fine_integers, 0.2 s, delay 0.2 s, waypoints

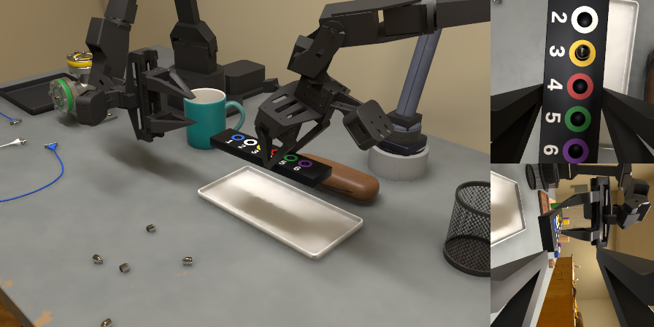R 305 -200 141, -8 100 1, 1 0 100, 40. L 285 -25 118, 2 -33 -94, -100 -8 0, 44. Camera 780 395 460, -62 -62 -48, -70 71 0
30536,-20044,14117,787,-21716,-21826,3959,28533,-2495,11833,21214,-19590,3626,4378

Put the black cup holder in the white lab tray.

30532,-21174,14717,908,-21809,-21730,3959,26409,-3194,7833,21208,-19388,3847,3388
